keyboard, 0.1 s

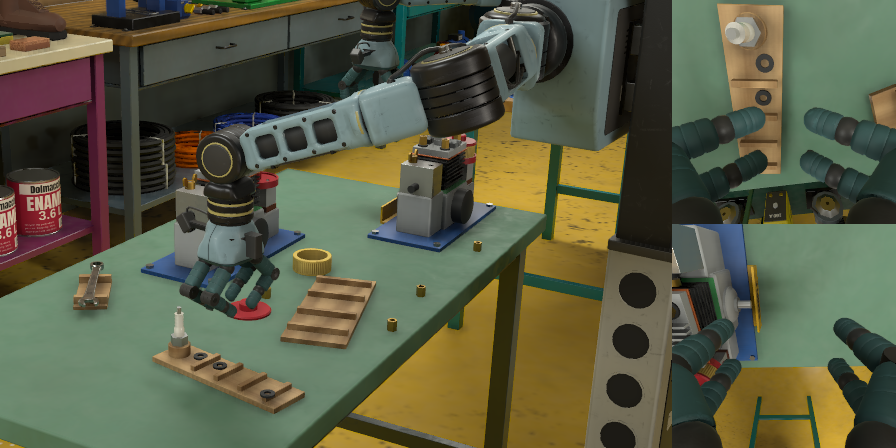R 86 440 1997, 0 100 1, -89 0 46, 75, tips 19 -45 131, 19 46 131, -19 46 131, -19 -45 131. L -120 572 1305, 0 100 1, 61 -1 79, 24, tips 19 20 109, 19 -20 109, -19 -20 109, -19 20 109. Base. Camera 648, 1 32 95, 100 -3 0

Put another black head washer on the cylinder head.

R> x1 L> f11 s5 q1 x1
